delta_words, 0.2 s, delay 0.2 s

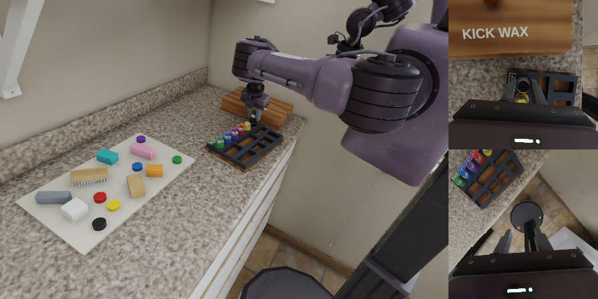R 364 286 724, 0 100 0, 95 0 31, 48. L 195 511 966, 18 96 23, 79 0 -61, 30. Base. Camera 577, 8 59 81, 99 -13 0

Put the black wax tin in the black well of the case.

R right 0 L left 1 near 1 close 29
